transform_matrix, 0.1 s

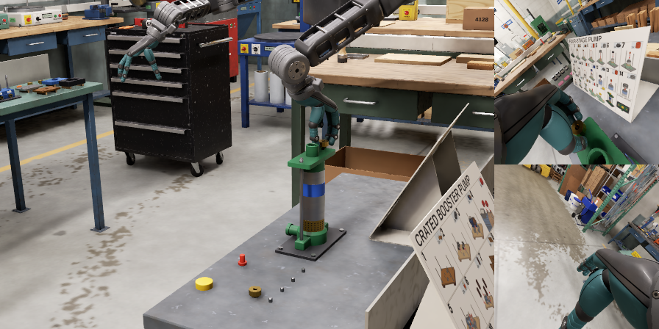R 612 -174 290, 0 0 -100, 100 0 0, 96, tips 15 -12 123, 21 106 124, 4 106 125, -13 107 122. L 249 589 239, 0 0 -100, 84 54 0, 29, tips 15 -25 124, 24 -69 125, 7 -69 125, -10 -40 66. Base. Camera 768 2034 663, -21 -93 -30, -97 23 -2
right matrix: 0.000 1.000 0.000 0.612 1.000 0.000 0.001 -0.174 0.001 0.000 -1.000 0.290; gripper: 0.096; thumb: 0.015 -0.012 0.123; index: 0.021 0.106 0.124; middle: 0.004 0.106 0.125; ring: -0.013 0.107 0.122
left matrix: -0.537 0.844 0.000 0.249 0.844 0.537 0.004 0.589 0.003 0.002 -1.000 0.239; gripper: 0.029; thumb: 0.015 -0.025 0.124; index: 0.024 -0.069 0.125; middle: 0.007 -0.069 0.125; ring: -0.010 -0.040 0.066
base: 0.000 0.000 0.000

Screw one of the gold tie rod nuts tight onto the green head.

right matrix: -0.001 1.000 -0.001 0.612 1.000 0.001 0.000 -0.174 0.000 -0.001 -1.000 0.291
left matrix: -0.870 0.493 0.007 0.249 0.493 0.870 0.006 0.589 -0.003 0.008 -1.000 0.240; ring: -0.010 -0.040 0.065
